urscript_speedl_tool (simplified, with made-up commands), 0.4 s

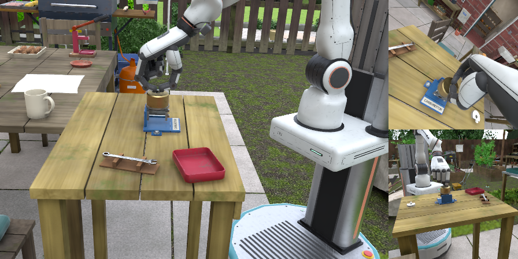R -87 369 1099, 0 100 1, -99 1 -10, 0, tips 24 53 154, 26 78 157, 9 64 89, -14 60 80, -31 59 73. Base. Camera 477, 2 40 91, 100 -6 0

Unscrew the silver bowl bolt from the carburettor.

speedl(in_tool([0.004, 0.002, 0.002, 0.00, 0.01, -0.75]), a=5)
rq_move(255)
set_thumb([0.000, 0.000, 0.000])
set_index([0.000, 0.000, 0.000])
set_middle([0.000, 0.000, 0.000])
set_ring([0.000, 0.000, 0.000])
set_little([0.000, 0.000, 0.000])
set_base([0.000, 0.000, 0.000])
